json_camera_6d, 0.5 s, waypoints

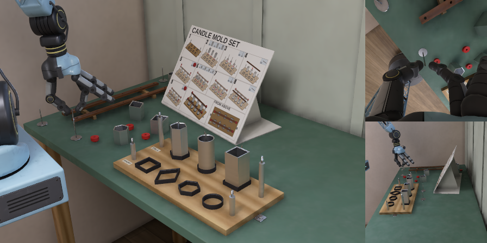R -344 -45 1557, 15 88 45, 97 -21 9, 12, tips 0 -19 176, 30 125 157, 0 17 178, -30 123 158. Base. Camera 719, -5 -90 -43
{"arm": {"position": [-0.344, -0.045, 1.557], "rotation": [-0.170, -0.422, 0.890, 0.974, -0.207, 0.088], "gripper": 0.012, "thumb": [0.000, -0.019, 0.176], "index": [0.030, 0.125, 0.157], "middle": [0.000, 0.017, 0.178], "ring": [-0.030, 0.123, 0.158]}, "base": [0.000, 0.000, 0.000]}

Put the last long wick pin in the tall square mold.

{"arm": {"position": [-0.344, -0.045, 1.557], "rotation": [-0.170, -0.423, 0.890, 0.974, -0.207, 0.088], "gripper": 0.000, "thumb": [0.000, -0.009, 0.176], "index": [0.030, 0.125, 0.157], "middle": [0.000, 0.009, 0.178], "ring": [-0.030, 0.125, 0.156]}, "base": [0.000, 0.000, 0.000]}
